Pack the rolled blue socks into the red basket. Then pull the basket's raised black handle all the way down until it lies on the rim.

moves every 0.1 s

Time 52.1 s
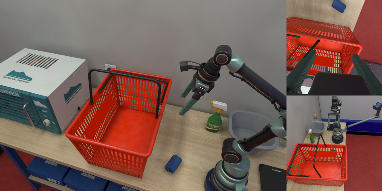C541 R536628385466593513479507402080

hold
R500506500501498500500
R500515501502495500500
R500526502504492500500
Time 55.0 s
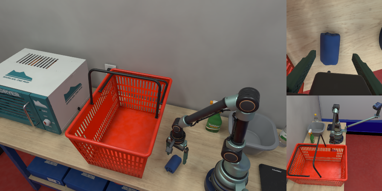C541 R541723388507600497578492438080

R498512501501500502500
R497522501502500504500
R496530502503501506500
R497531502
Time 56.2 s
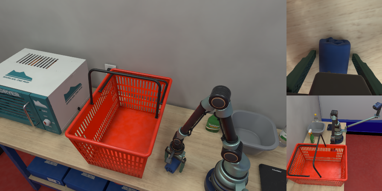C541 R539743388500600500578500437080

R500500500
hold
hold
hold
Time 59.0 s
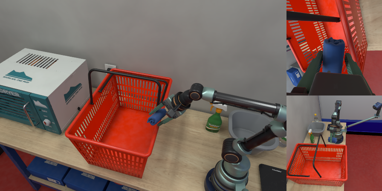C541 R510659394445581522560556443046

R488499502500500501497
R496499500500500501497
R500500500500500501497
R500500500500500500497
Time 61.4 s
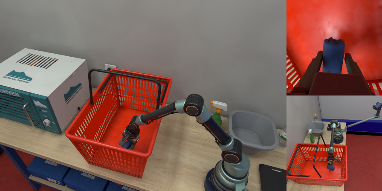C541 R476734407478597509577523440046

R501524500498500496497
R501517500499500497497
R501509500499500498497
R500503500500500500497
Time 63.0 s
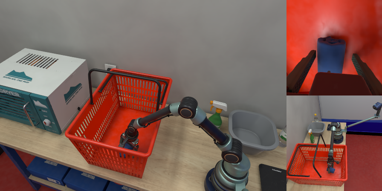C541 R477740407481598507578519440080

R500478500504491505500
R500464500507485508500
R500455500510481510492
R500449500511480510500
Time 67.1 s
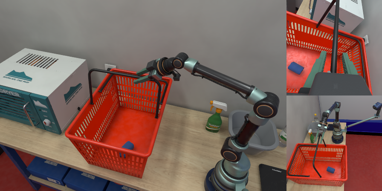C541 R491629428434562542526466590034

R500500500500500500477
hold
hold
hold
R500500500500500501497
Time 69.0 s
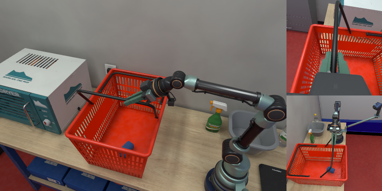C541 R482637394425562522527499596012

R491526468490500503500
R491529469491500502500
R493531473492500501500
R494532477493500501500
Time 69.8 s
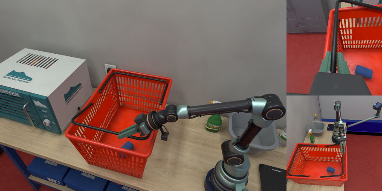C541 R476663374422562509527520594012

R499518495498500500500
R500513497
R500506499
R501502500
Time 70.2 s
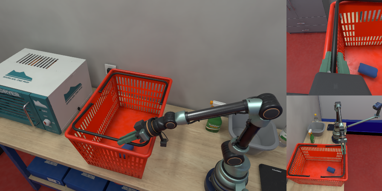C541 R475669372422562508527522594012

hold
hold
R500500501500500500510
R500500501500500500506
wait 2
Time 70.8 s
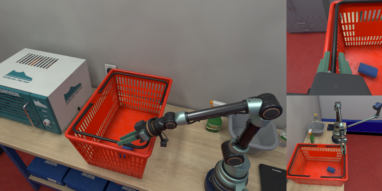C541 R475669372422562508527522594018

R500499501500500500532
hold
R500500500
hold
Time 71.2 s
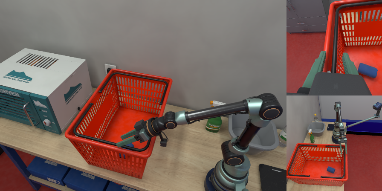C541 R475668372422562508527522594049

hold
hold
R501499500
R506495500
R512489499500500500515
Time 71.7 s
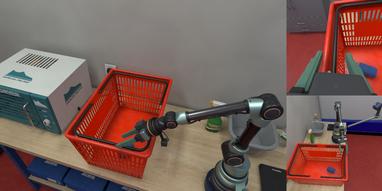C541 R477668372422562508527522594050

R520481498
R525474497500500500530
R525469497
R522467498
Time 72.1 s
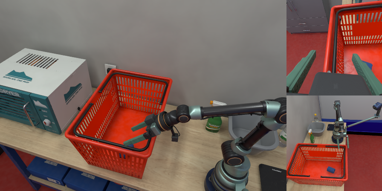C541 R486657371422562508526522594080

R517468499
R510472499
R505478499
R502485500
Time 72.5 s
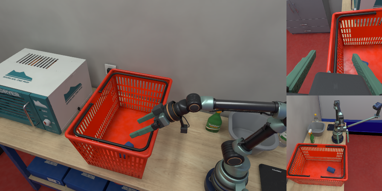C541 R492645371422562508527522594080

R501492500
R500497500
hold
hold
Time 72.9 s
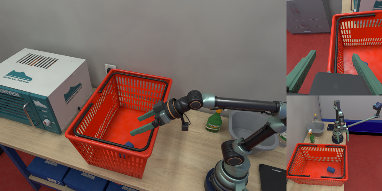C541 R492643371422562508527522594080

hold
hold
hold
hold
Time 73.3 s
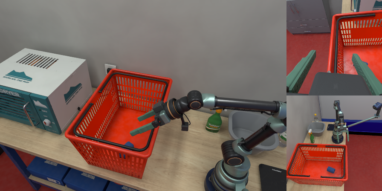C541 R492643371422562508527522594080

hold
hold
hold
hold
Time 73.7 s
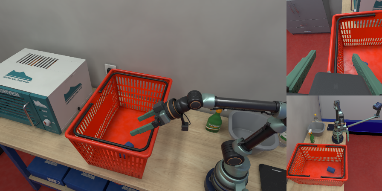C541 R492643371422562508527522594080

done
